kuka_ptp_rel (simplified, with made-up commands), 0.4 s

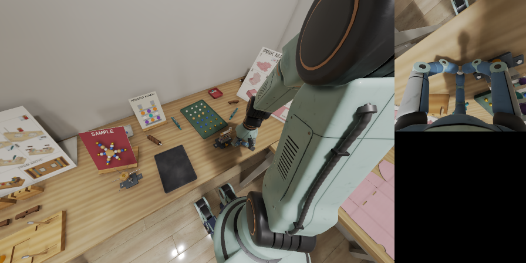R joints 34 6 138 13 27 -76, 238 -175 20, 0 0 -100, 86 52 0, 9, tips 0 -12 132, 11 6 132, -11 6 132. Torso joints 166. Base. Head -28 55. Camera 44 176 605, 51 -27 -82, -47 -88 0

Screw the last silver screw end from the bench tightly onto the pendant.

PTP_REL {A1 1.14, A2 -8.46, A3 -3.07, A4 -3.15, A5 11.47, A6 2.75}
GRIP(0.0)
